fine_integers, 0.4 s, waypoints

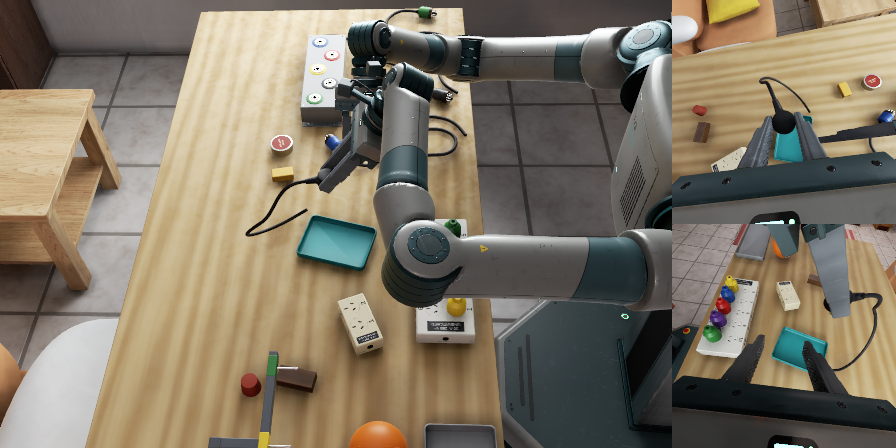R 608 -77 167, -2 71 -70, 100 4 1, 65. L 674 -5 223, 56 7 -82, 6 -100 -4, 36. Camera 502 911 1259, 11 -61 -79, -99 -11 -5
60819,-7684,16737,-17178,-17942,-7262,6473,67399,-511,22259,-29482,-701,-9132,3633

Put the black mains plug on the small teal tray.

60176,-18179,20653,-19090,-16370,-7970,6473,66211,-2003,12279,-29675,-1233,-8783,0
